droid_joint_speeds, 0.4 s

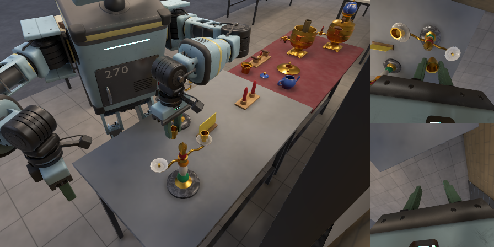R joints 102 55 -74 99 -93 101 -55, 497 -323 1042, 1 -1 -100, 99 14 1, 54. L joints 116 13 -89 89 97 -93 -87, 467 5 1057, 0 1 -100, 28 -96 -1, 28. Torso joints 467. Base. Camera 932 -219 1565, -64 37 -68, 50 87 0

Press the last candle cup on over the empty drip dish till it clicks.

[0.02, 0.00, 0.01, 0.01, 0.01, 0.01, 0.01, 0.51, -0.12, -0.51, -0.09, -0.63, -0.11, 0.12, -0.20, 0.82, -0.004, 0.000, 0.000, 0.000]
